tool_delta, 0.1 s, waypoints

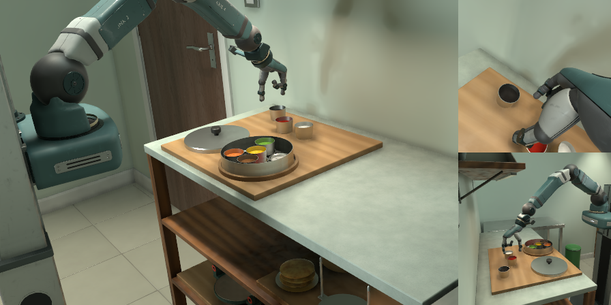R 89 477 1613, -11 98 15, 83 1 56, 45, tips 15 6 125, 15 88 126, 6 44 74. Camera 606, -4 38 92, 99 10 0

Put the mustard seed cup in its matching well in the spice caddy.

R537537516501492484499t500500500i500500500m500500500
